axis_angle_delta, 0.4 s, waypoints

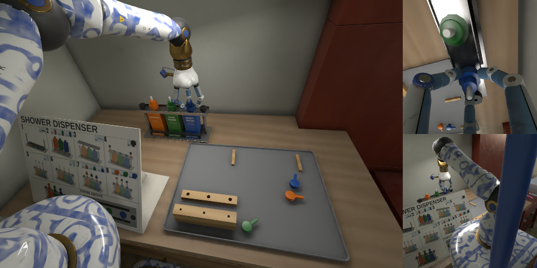R 638 -129 152, 0 0 -100, 71 -70 0, 29, tips 0 -23 146, 19 11 146, -20 11 146. Base. Camera 77 -324 538, 71 21 -68, 20 -98 -9

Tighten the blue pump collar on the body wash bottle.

position: -0.1 0.0 0.0; rotation: 0.00 0.00 -1.00 54.4; gripper: 1.5; thumb: 0.0 1.6 -0.7; index: -2.1 -1.1 -1.2; middle: 2.0 -1.3 -1.1
base: 0.0 0.0 0.0
